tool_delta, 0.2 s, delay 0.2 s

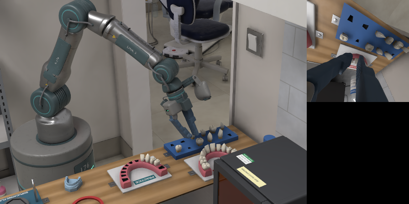R 105 873 1445, 37 91 -18, 77 -19 60, 16. Camera 958, -2 46 89, 100 4 0

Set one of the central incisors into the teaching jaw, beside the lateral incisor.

R512606529508513513500
